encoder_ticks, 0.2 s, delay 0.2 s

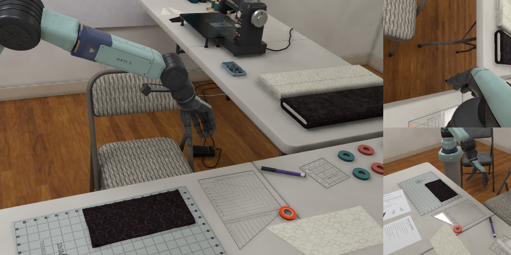R joints -9 53 32 65 -20 39 -64, 661 329 853, 40 -26 -88, 2 96 -27, 96, tips 15 -10 123, 21 104 125, 4 103 125, -13 105 122, -27 100 105. Camera 972 -646 1532, -27 80 -53, 92 37 10
1944,2648,2407,2790,1823,2497,1317,96,15,-10,123,21,104,125,4,103,125,-13,105,122,-27,100,105

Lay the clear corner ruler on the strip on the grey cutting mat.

1957,2752,2473,2650,1789,2631,1048,96,15,-10,124,21,103,125,4,104,125,-13,105,122,-28,102,103
